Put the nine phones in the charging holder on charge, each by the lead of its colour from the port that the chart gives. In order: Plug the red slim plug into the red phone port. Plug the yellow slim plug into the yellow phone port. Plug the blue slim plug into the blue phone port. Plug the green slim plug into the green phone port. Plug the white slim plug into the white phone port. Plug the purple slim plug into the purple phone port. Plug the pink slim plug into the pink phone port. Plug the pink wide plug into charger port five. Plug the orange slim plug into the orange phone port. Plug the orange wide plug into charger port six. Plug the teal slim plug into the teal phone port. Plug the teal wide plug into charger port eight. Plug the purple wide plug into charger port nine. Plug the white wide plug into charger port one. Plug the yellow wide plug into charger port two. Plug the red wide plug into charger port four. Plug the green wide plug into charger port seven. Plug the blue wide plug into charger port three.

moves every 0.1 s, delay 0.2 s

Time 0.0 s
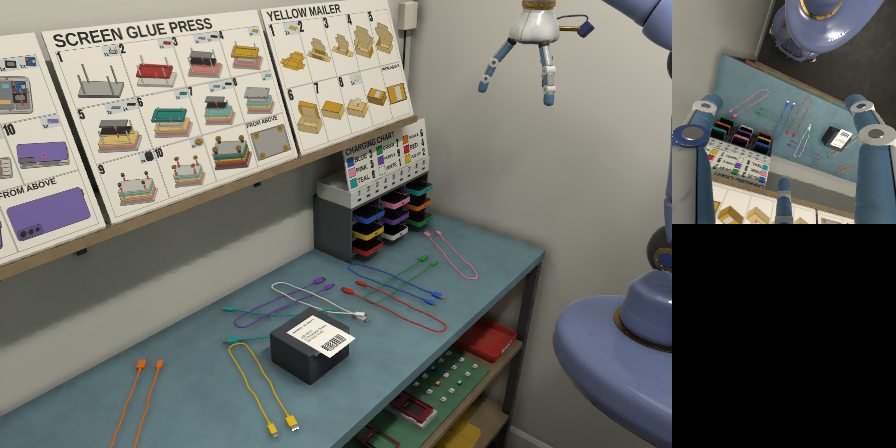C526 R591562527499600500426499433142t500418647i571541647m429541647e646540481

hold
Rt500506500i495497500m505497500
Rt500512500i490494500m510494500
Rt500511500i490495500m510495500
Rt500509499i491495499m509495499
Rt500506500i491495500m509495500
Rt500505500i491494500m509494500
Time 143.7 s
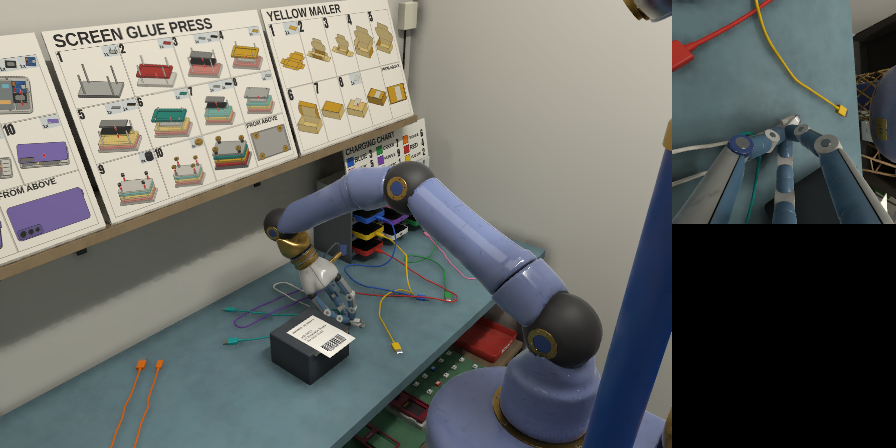C526 R503683506555582483513472405000t500494647i507504648m495504647e531594479

hold
hold
hold
hold
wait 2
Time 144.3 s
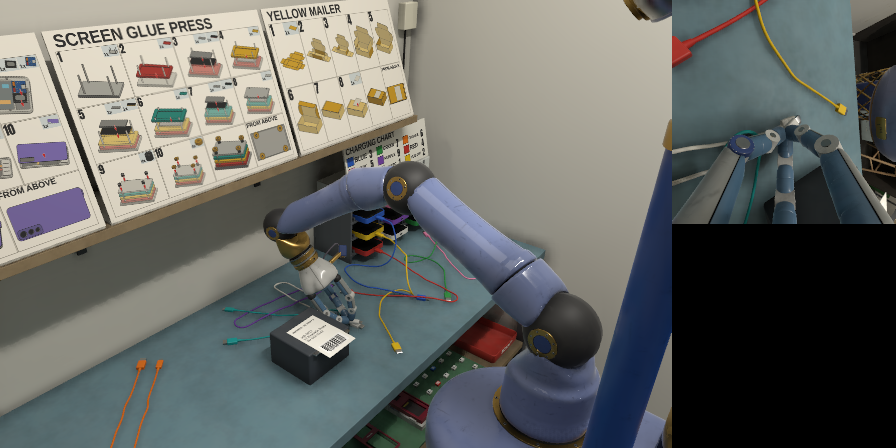C526 R503684506555582483513471405000t500495647i507505648m495505647e531594479

R500501499
R500496499t500506497
R498491500501500504500t500502498i493496496m503496497
R496487500502500507500t500493499i502501498m496502499
R495484499503500509500t500488500i508504499m491505500
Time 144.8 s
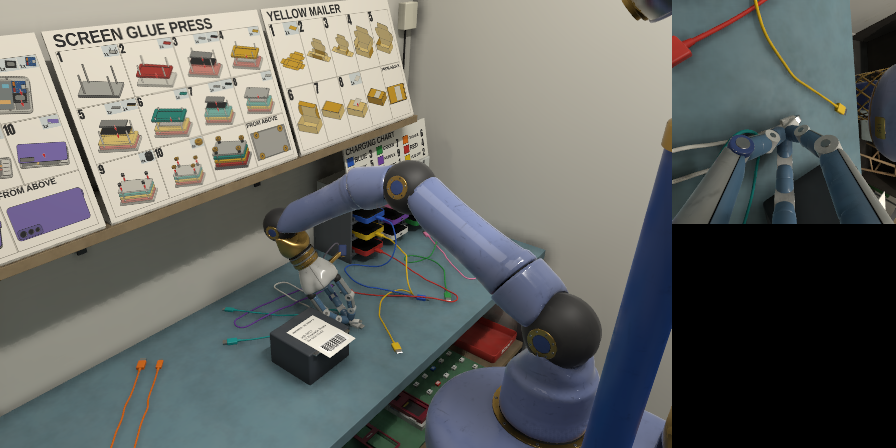C526 R503682506554582483513472405000t500495647i507504648m494504647e532592479

R495484500503500508500i509505499m491505500
R497490500501500505500
R499497500500500502500t500498500
hold
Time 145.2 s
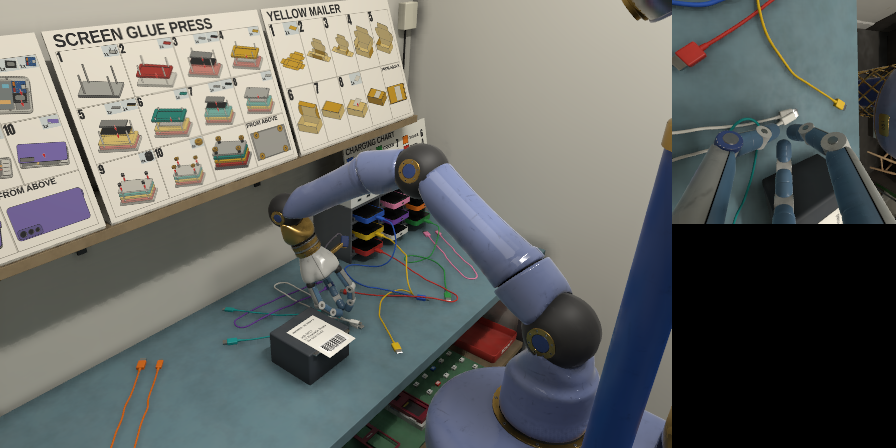C526 R500676506544589487516477404016t500483647i513508646m487508646e536584477

hold
hold
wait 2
R504502499500503500500t500501500i499499500m501500500
R508504498500506501500
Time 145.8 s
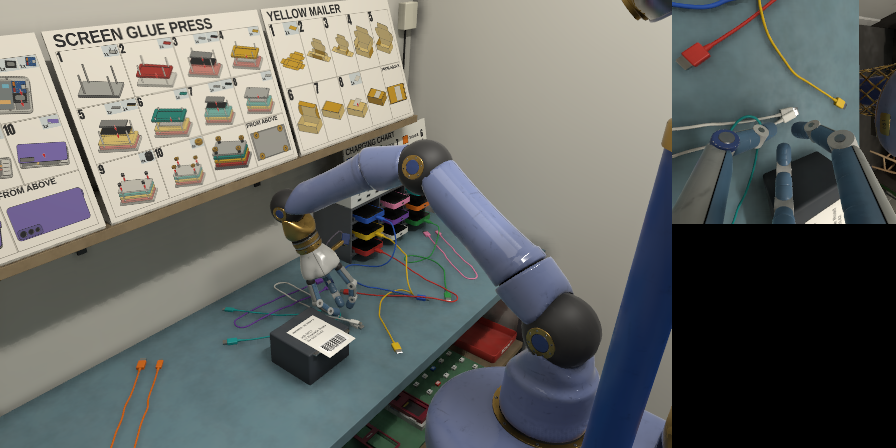C526 R500676506543589486516477404020t500482647i516509646m484509646e537584477

R513506497501509502500
R516508497501511502500
R514510497500508502500
R509511498500505501500
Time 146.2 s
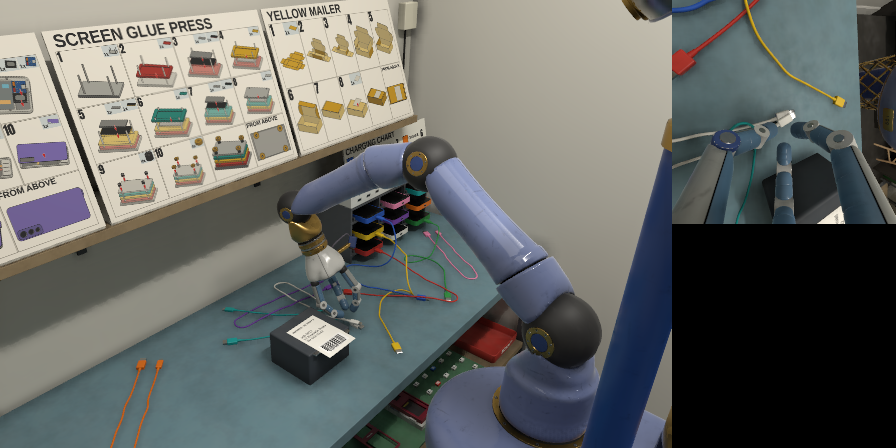C526 R504678505540590483507479403018t500483647i515508646m485509646e541581478

R505509498
R503507499
hold
R500502500
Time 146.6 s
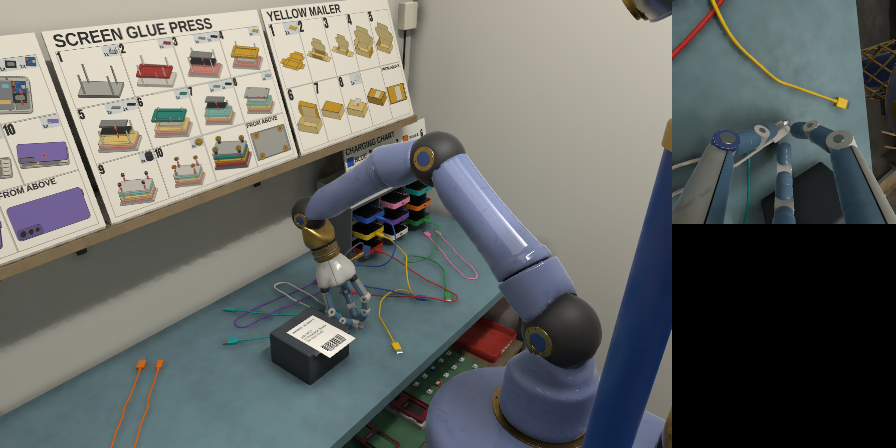C526 R508682504538590480500479402018t500484647i515508646m485509646e542581479

Rt500498501
Rt500497501
hold
Rt500496501
hold
Rt500496502
Rt500496502
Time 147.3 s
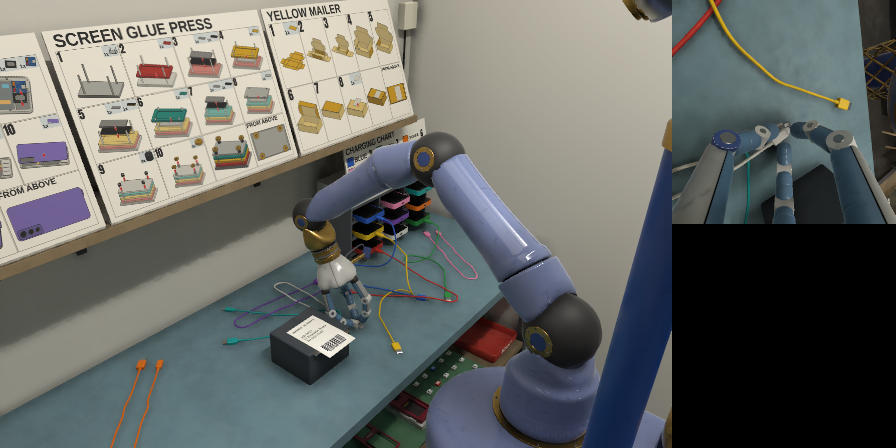C526 R508683504538591480500479402017t500485646i515508646m485509646e542581479

Rt500495502
Rt500502501i496498500m504498500
Rt500503501
Rt500504501i496498500m504498500
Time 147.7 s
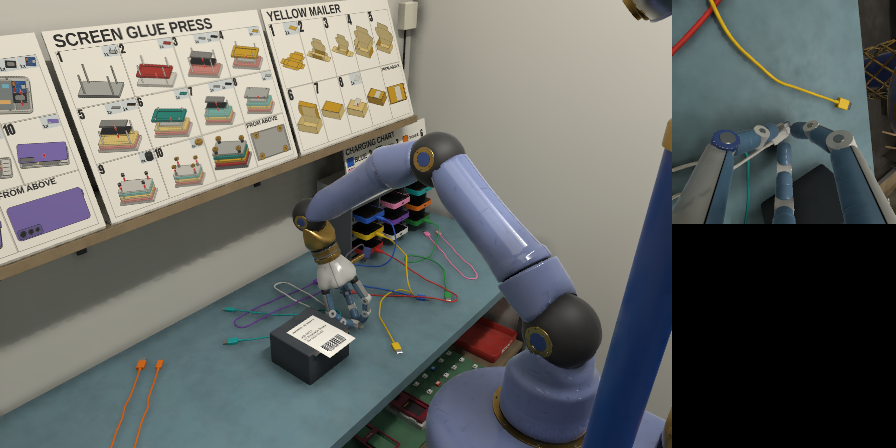C526 R508683504538591480500479402017t500484646i515508646m485509646e542581479

Rt500499500i499500500m501499500
Rt500502499i496498498m505496497
Rt500503498i494497496m507494495
R500500500i495497497
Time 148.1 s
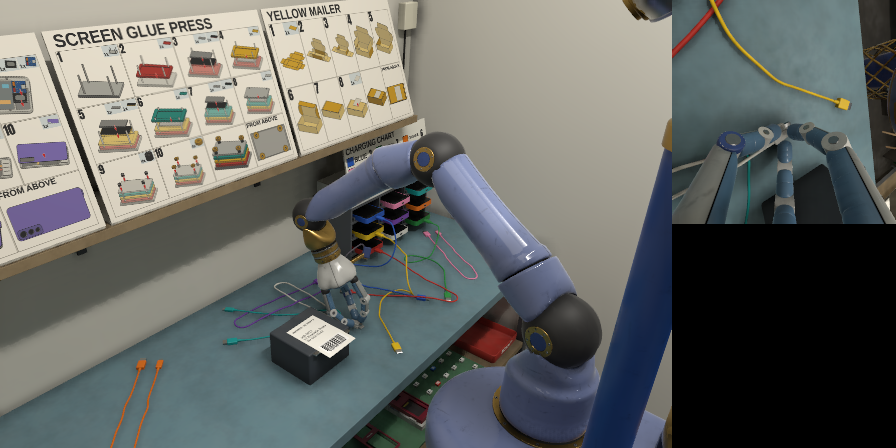C526 R508683504538591480500479402011t500487646i511506646m488508647e542581479

R500497499t500504498i497498498m506495497
R500494499m505495498
R500492500i500500501m503497498
R500493500t500501500i502501501m500499499
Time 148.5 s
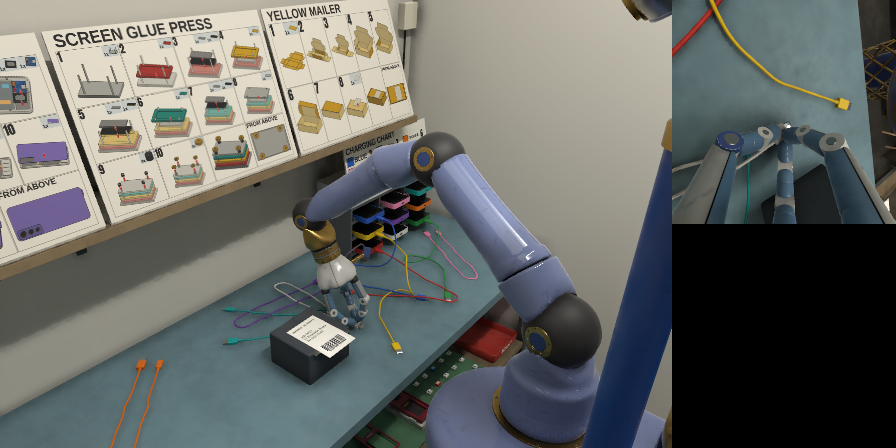C526 R508682504538591480500479402003t500489645i506503643m492506645e542580478

R500496500m500499500
hold
hold
hold
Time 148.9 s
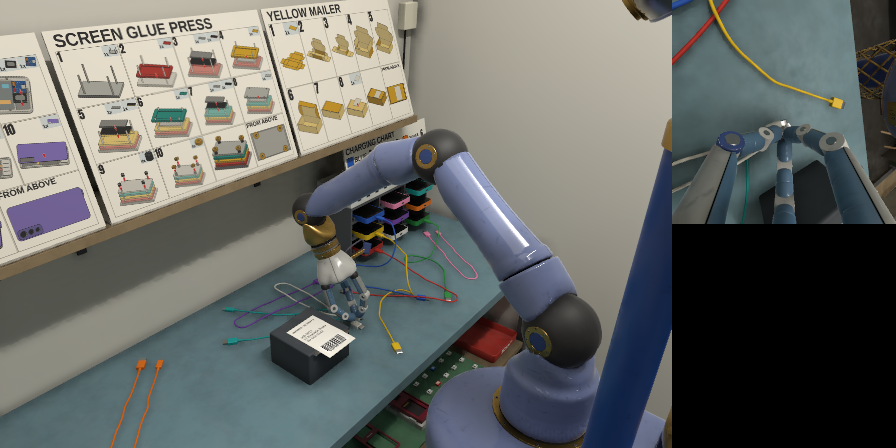C526 R508680504538591480500479402004t500489645i508504644m492505645e543579478

hold
hold
R507500501501498501500
R514500502501497501500
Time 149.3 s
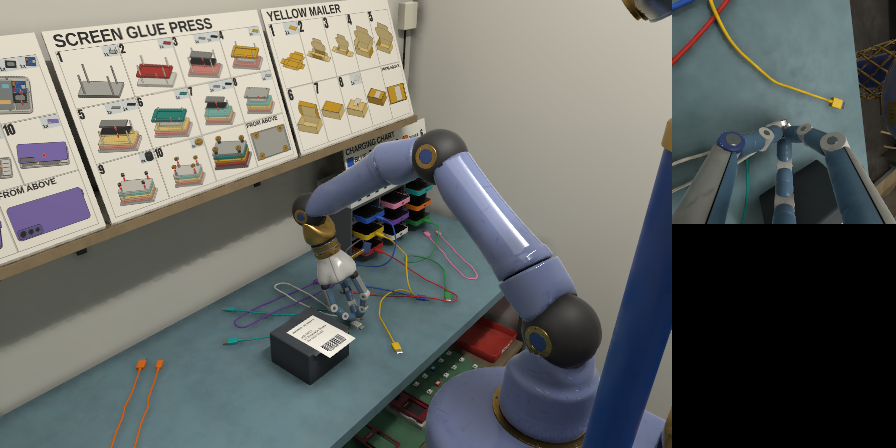C526 R508680504538590480500479402004t500489645i508504644m492505645e543579478

R522499503500495501500
R528500504500493502500
R530499505501493502500
R530499505501493502500
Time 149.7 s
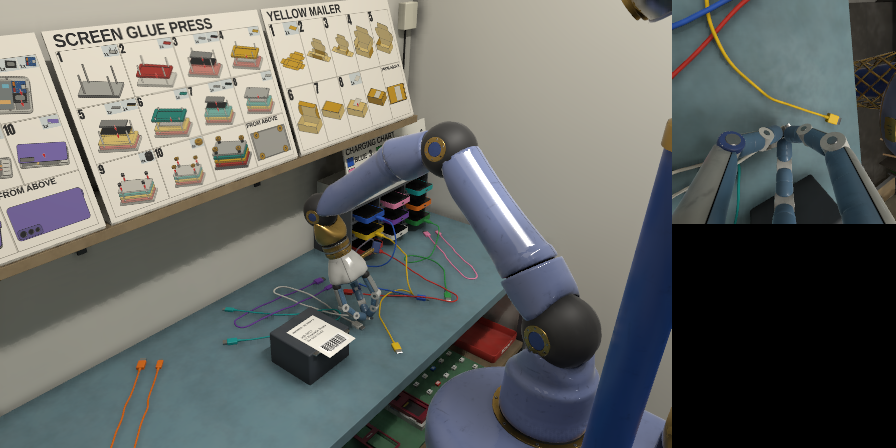C526 R519680505536592485510480403004t500489645i508504644m492505645e549574477

R529500505501493502500
R530500504501493502500
R530499504500493502500
R529500505500493502500
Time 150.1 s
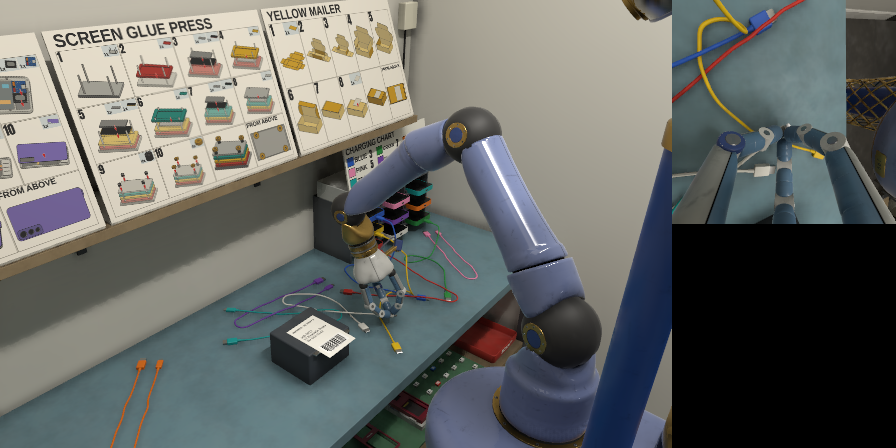C526 R530680507535593489519482404004t500489645i508504644m492505645e557568475

R524504504501495501500
R517507502500496501500
R509509502
R503509501
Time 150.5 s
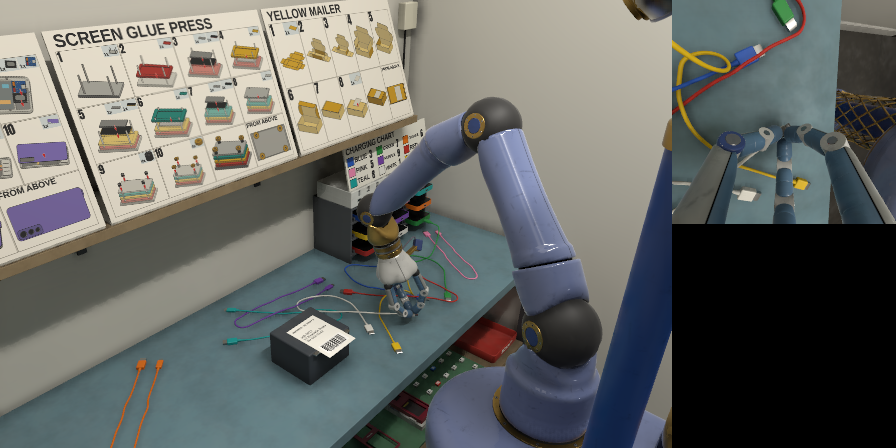C526 R541682509533594493528483406004t500489645i508504644m492505645e563565474

R500506500
R500502500501500500500
hold
hold
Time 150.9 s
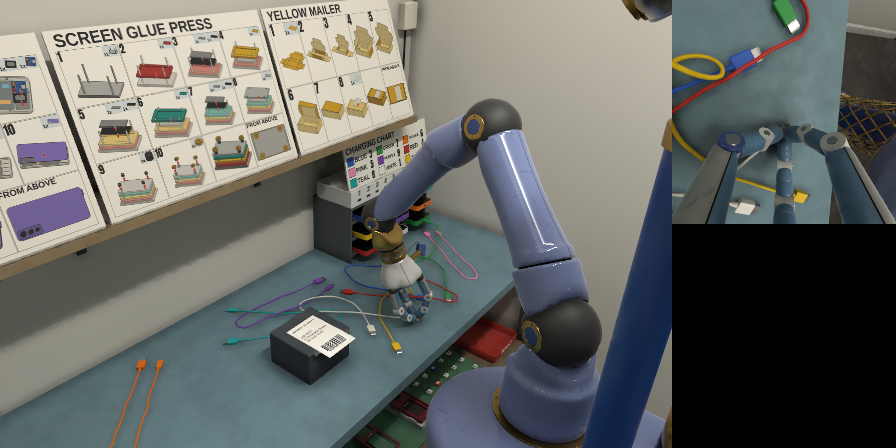C526 R542684509533594493528483406004t500490645i508504644m492506645e562566475

Ri499500500m502498499
Rt500501499i498499499m503498498
Rt500502499i497499499m503497498
hold
Rt500501500i500500501m501498499
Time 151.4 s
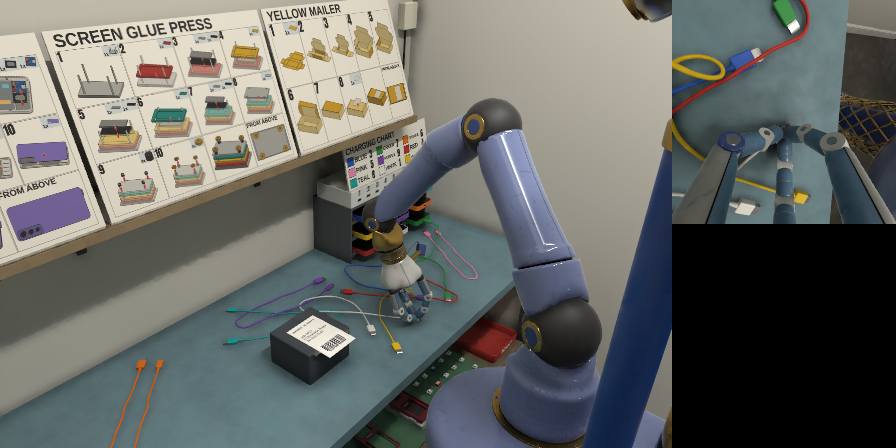C526 R542684509533594493529483406003t500490645i507504644m492506645e562566475

Ri499500500m502498499
Rt500502499i499499499m503497498
Ri498499499
hold
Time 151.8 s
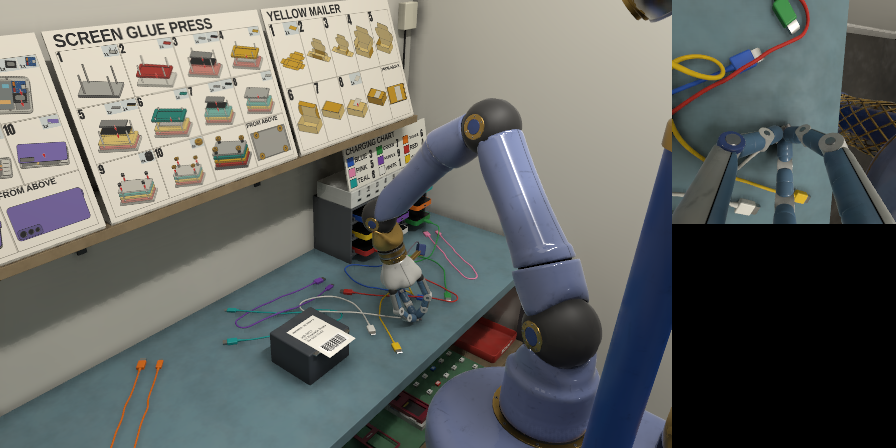C526 R542684509533594493529483406003t500490645i507504644m492506645e562566475

Rt500499500i501501500m500498499
Rt500495501i507504502m495501501
Rt500492502i510506503m492503502
Rt500491502m492504502
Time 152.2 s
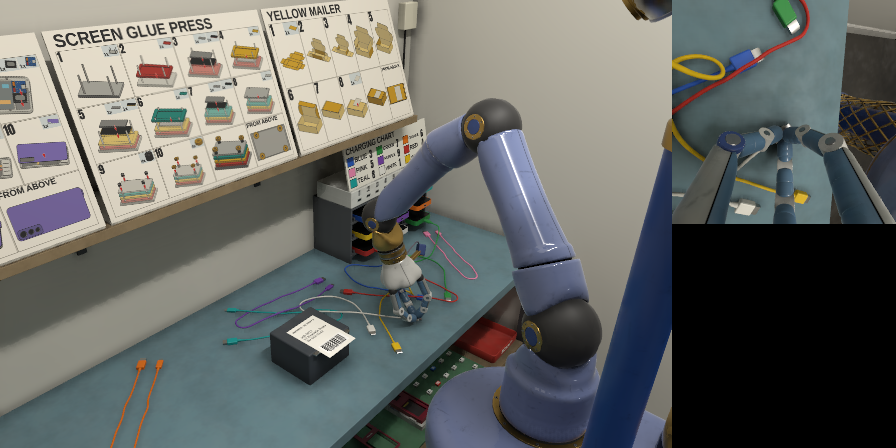C526 R542684509533594493529483406003t500489645i507504644m492506645e562566475

Ri505503501
Rt500498500
hold
R500499500
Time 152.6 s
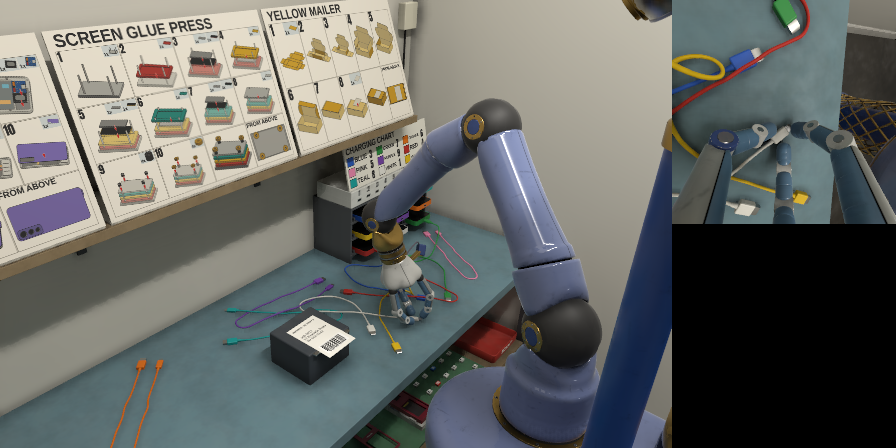C526 R542684509533594493529483406022t500481647i516509647m484509647e562566475

R500494500
R500488499500500501500
R501486499502500510500
R502486499503500520500m501500500
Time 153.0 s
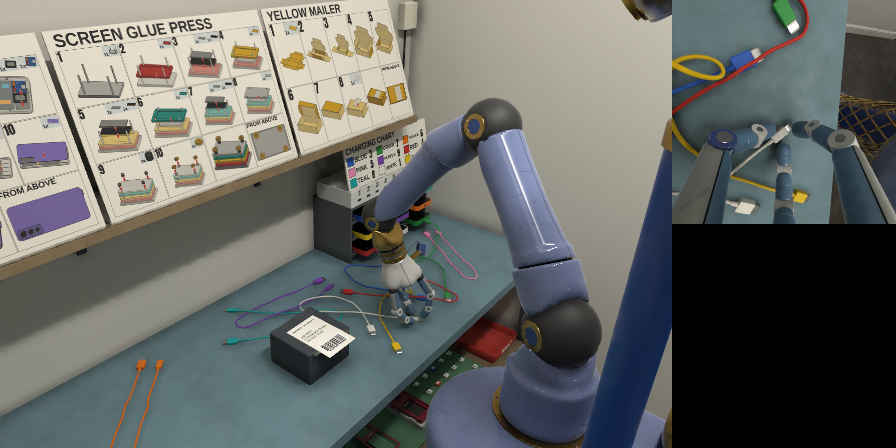C526 R541682509533594493529483406023t500481646i517509647m483510647e563564473

R502487499504500524500t500503499i495497498m505497498
R501490499504500523500t500501500i499500500m501499500
R501494500503500515500
hold
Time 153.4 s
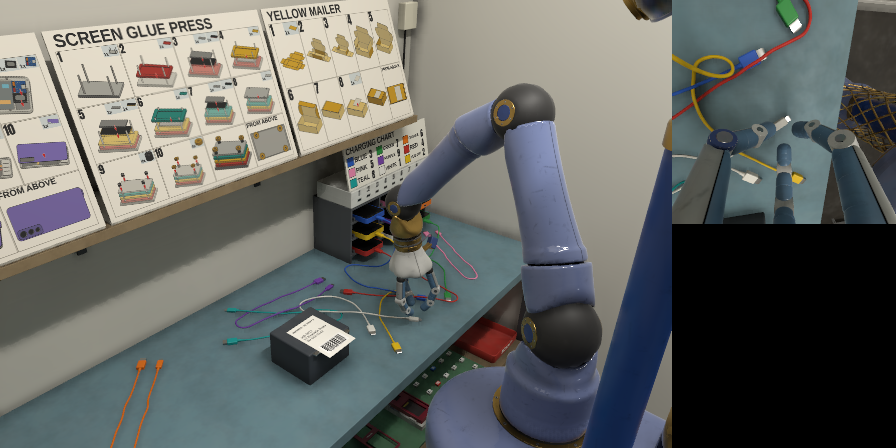C526 R541677509506600499532497405018t500482646i515508646m486508646e577555464

hold
hold
hold
hold
